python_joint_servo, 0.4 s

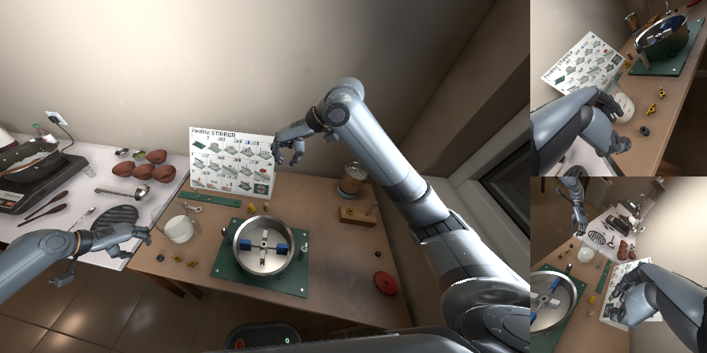R joints 40 43 -18 120 74 -91 -6, 528 -99 354, 0 0 -100, 43 90 0, 19, tips 17 29 124, 25 65 125, 6 65 125, -13 40 67. L joints -35 72 12 120 96 -45 -44, 395 395 122, 4 -4 -100, -70 71 -6, 40, tips 16 -19 124, 26 -75 125, 6 -75 125, -13 -40 66. Torso joints 706. Base. Head -4 46. Camera 130 -6 702, 69 -5 -72, -7 -100 0
right.servo_j([0.691, 0.744, -0.311, 2.091, 1.300, -1.587, -0.101])
right.gripper.move(0.019)
right.move_thumb(0.017, 0.029, 0.124)
right.move_index(0.025, 0.065, 0.125)
right.move_middle(0.006, 0.065, 0.125)
right.move_ring(-0.013, 0.040, 0.067)
left.servo_j([-0.604, 1.257, 0.206, 2.094, 1.669, -0.784, -0.771])
left.gripper.move(0.040)
left.move_thumb(0.016, -0.019, 0.124)
left.move_index(0.026, -0.075, 0.125)
left.move_middle(0.006, -0.075, 0.125)
left.move_ring(-0.013, -0.040, 0.066)
torso.move(0.706)
base.move(0.000, 0.000, 0.000)
head.move(-0.072, 0.802)

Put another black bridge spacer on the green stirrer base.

right.servo_j([0.691, 0.745, -0.310, 2.092, 1.301, -1.588, -0.101])
right.move_thumb(0.016, 0.029, 0.123)
left.servo_j([-0.504, 1.204, 0.023, 1.996, 1.621, -0.711, -0.839])
left.move_thumb(0.016, -0.018, 0.124)
left.move_index(0.027, -0.075, 0.125)
left.move_middle(0.006, -0.076, 0.125)
